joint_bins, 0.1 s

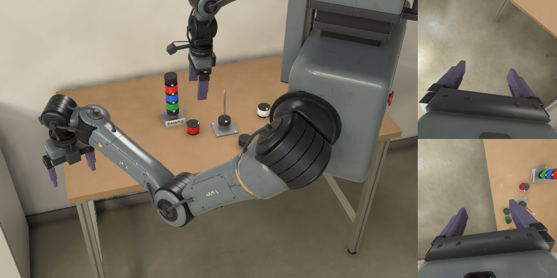R joints 94 60 -109 106 -68 -3 -83, 466 -330 1214, 8 6 -100, 61 -79 0, 94. L joints 38 -4 -17 72 31 -108 132, 620 139 1214, 6 -5 -100, -56 -83 0, 94. Torso joints 734. Base. Camera -82 923 2198, 28 -70 -66, -93 -37 -1

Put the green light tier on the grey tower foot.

123 140 126 130 137 125 116 220 128 128 128 128 128 128 128 255 128 128 128 128
